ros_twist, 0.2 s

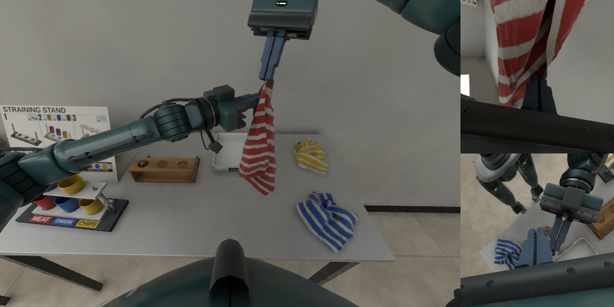R 471 -73 460, -44 23 -87, 48 88 -1, 2. L 507 -69 391, 50 -86 0, 86 50 0, 2. Base. Head 0 43. Camera 112 0 578, 73 0 -68, 0 -100 0

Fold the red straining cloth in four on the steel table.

right_twist: {linear: {x: 0.000, y: 0.000, z: 0.000}, angular: {x: 0.00, y: 0.00, z: 0.00}}
right_gripper: {position: 0.004}
left_twist: {linear: {x: 0.000, y: 0.000, z: 0.000}, angular: {x: 0.00, y: 0.00, z: 0.00}}
left_gripper: {position: 0.005}
cmd_vel: {linear: {x: 0.000, y: 0.000}, angular: {z: 0.00}}
head: {pan: 0.00, tilt: 0.00}
